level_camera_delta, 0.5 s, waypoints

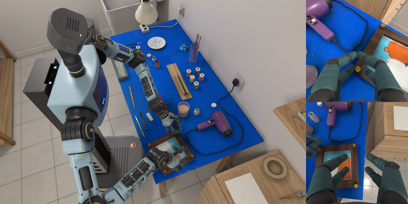R 88 1039 353, 51 82 25, 43 1 -90, 40, tips 18 -28 131, 19 28 131, -19 28 131, -19 -28 131. L 95 1129 557, 57 75 -34, -50 -1 -86, 0, tips 18 6 131, 19 -7 131, -19 -12 131, -19 16 131. Base. Camera 1185, -4 83 56, 100 5 0

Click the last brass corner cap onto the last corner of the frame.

R500500500500500500501t500500500i500500500m500500500r500500500 L500508500t500498499i500503499m500505498r500495498 B500500500
